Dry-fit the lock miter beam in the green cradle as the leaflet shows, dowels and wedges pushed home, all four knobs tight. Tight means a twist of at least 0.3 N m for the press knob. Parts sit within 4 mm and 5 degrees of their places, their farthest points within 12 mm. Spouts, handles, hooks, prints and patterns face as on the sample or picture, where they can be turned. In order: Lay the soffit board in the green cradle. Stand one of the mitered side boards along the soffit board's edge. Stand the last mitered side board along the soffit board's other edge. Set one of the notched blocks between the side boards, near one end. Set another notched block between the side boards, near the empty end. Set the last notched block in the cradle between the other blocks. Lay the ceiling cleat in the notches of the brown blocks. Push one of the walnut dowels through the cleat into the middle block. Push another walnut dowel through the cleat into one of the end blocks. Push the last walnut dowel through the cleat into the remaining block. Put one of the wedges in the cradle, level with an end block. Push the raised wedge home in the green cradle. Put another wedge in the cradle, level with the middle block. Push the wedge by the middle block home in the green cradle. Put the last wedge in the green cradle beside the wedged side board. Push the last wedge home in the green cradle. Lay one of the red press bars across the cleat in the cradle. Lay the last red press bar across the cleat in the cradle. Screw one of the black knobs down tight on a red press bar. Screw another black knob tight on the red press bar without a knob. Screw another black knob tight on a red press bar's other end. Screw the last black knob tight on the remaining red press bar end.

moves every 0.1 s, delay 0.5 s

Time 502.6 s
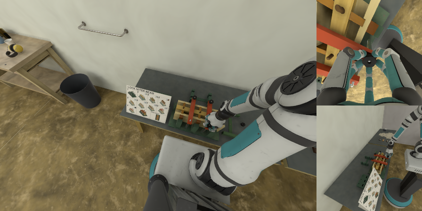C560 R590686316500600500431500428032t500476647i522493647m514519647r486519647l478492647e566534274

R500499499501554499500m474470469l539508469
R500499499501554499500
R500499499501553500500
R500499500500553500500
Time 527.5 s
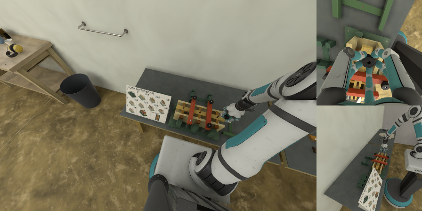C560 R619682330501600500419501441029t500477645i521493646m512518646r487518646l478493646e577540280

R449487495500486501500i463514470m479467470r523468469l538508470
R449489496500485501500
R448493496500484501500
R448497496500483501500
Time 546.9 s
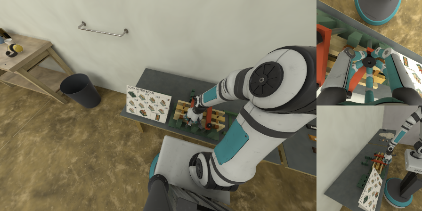C560 R558687326502600499445501584029t500478646i521492645m512518646r487519646l478493645e553534278

R501498499501554499500
R501498499501554499500
R501498499501553500500
R501498499500553500500
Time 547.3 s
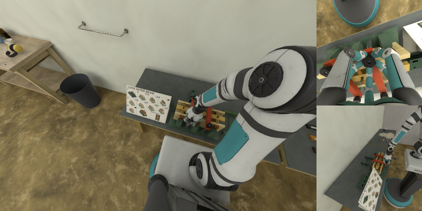C560 R558687326501600499521501598029t500478646i521492645m512519646r487518646l478492646e553534278

R501498499500554500500
R501498499501554500500
R501498498501554500500
R501498499500554500500t500523487i472512480m482472478r517472478l529511480
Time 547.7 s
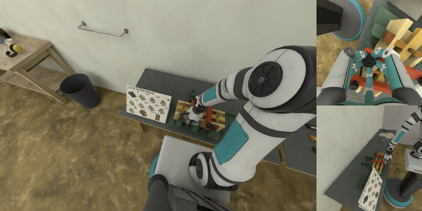C560 R558687326501600499584499554029t500478646i521493645m512518646r487518646l478493646e553534278

R501498499500553500500t500508497i489505495m493489495r506489495l511504495
R500498499500553499500t500499500i499500500m500500501r500500501l500500501
R500498499501554499500i500499500m501500500r500501500l499500500
R501499499501553500500t500499499i500499499m500500499r500500499
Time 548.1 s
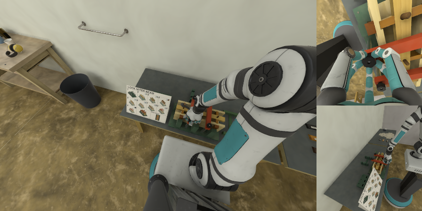C560 R558687326500600499598500478029t500478646i522493645m512518646r487518646l478493645e553534278

R501500498501536500500i500500499m500500499r500500499l500500499
R501499499500515500500t500498499i502500499m501502499r498501499l498499499
R500499499t500494500i505499500m504505499r496504499l495498499
Rt500494500i506499500m504506499r495505499l494498500
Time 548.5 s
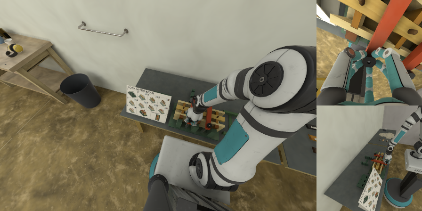C560 R557686326501600499553499415033t500476647i523492647m514520648r486520648l477492647e553534278

Rt500496501i504499501m503504500r496504500l496499501
Rr499502501
Rm500500501r500500501
R501499498m500499500
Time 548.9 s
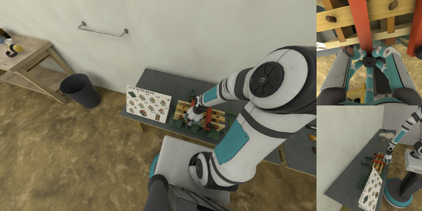C560 R558686326500600500513500401036t500474646i525492646m515521647r485522647l475492646e553534278

Rm500499500
hold
hold
R501500499500478500500
